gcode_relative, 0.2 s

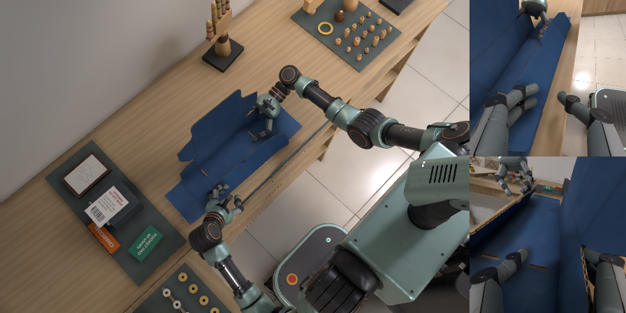R 591 -44 23, -1 91 -41, 97 11 22, 59, tips 0 -38 146, 12 38 147, -12 38 146. L 466 158 44, 31 -70 -64, -95 -22 -22, 30, tips 0 24 145, 12 -22 147, -12 -24 146. Base. Camera 158 432 1402, 27 -26 -93, -71 -71 -1

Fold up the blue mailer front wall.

T1 G91 G1 X0.0 Y0.0 Z0.0 A0.0 B0.0 C0.0 S66.5
T1 M100 (thumb) 0.0 -0.1 -1.0
T2 G91 G1 X-1.3 Y11.2 Z-0.3 A1.0 B0.4 C-0.8 S41.9
T2 M100 (thumb) 0.0 3.2 0.0
T2 M100 (index) 0.0 -4.1 0.0
T2 M100 (middle) 0.0 -4.2 -0.6
